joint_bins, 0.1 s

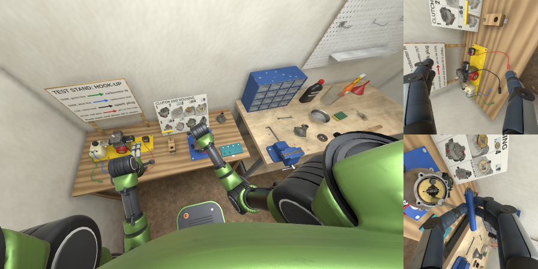R joints -21 3 106 -10 -99 40, 580 -128 1100, 75 -29 -59, 55 -21 81, 7, tips 0 -13 144, 12 11 146, -12 12 146. L joints 4 -18 136 0 -108 0, 447 247 1147, 76 5 -64, -64 -4 -76, 126, tips 0 75 145, 12 -74 147, -12 -74 147. Torso joints 842. Base. Head -12 58. Camera 100 -14 1833, 52 -11 -85, -21 -98 0

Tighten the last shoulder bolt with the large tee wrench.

128 128 128 128 128 128 0 128 117 133 128 135 131 128 136 131 128 128 128 128 128 128 255 128 128 128 128 128 128 128 128 128 128 128 128 128 128 128
